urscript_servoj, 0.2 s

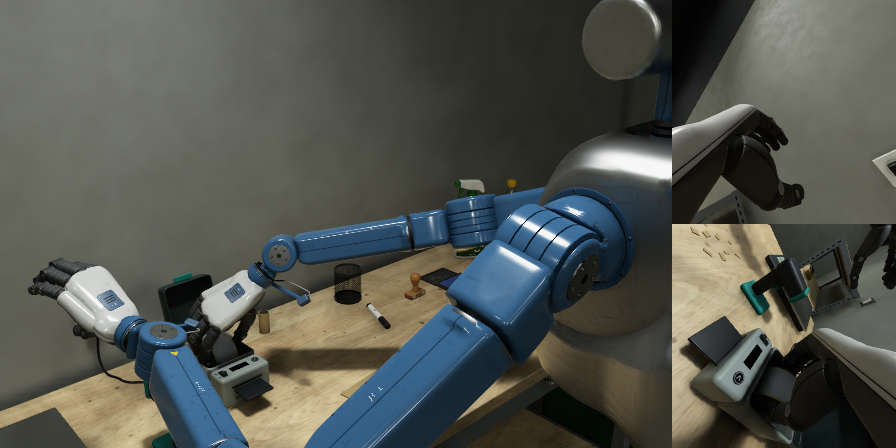R joints 68 -11 -81 38 81 -38 -59, 884 305 96, 43 2 -90, -3 100 0, 55, tips 21 27 176, 30 103 178, 6 104 178, -18 103 172, -39 101 155. L joints 10 54 -9 97 -47 -27 99, 860 636 329, 86 24 -44, -43 -12 -90, 79, tips 22 -16 177, 30 -116 178, 6 -117 178, -18 -118 173, -39 -121 155. Torso joints 575. Camera -402 1019 945, 72 -60 -35, -64 -76 -1
servoj([1.1937, -0.1937, -1.4159, 0.6646, 1.4157, -0.6679, -1.0337]) # right
rq_move(151) # right
set_thumb([0.021, 0.027, 0.176]) # right
set_index([0.030, 0.103, 0.178]) # right
set_middle([0.006, 0.104, 0.178]) # right
set_ring([-0.018, 0.103, 0.172]) # right
set_little([-0.039, 0.101, 0.155]) # right
servoj([0.1763, 0.9486, -0.1637, 1.6844, -0.8226, -0.4636, 1.7192]) # left
rq_move(107) # left
set_thumb([0.022, -0.016, 0.177]) # left
set_index([0.030, -0.116, 0.178]) # left
set_middle([0.006, -0.117, 0.178]) # left
set_ring([-0.018, -0.118, 0.173]) # left
set_little([-0.039, -0.121, 0.155]) # left
set_torso([0.575])

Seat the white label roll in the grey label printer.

servoj([1.1794, -0.2017, -1.4104, 0.6449, 1.4155, -0.6557, -1.0561]) # right
rq_move(178) # right
set_thumb([0.021, 0.039, 0.174]) # right
set_index([0.030, 0.097, 0.177]) # right
set_middle([0.006, 0.101, 0.177]) # right
set_ring([-0.017, 0.101, 0.172]) # right
servoj([0.1760, 0.9488, -0.1635, 1.6852, -0.8227, -0.4638, 1.7192]) # left
set_thumb([0.022, -0.017, 0.177]) # left
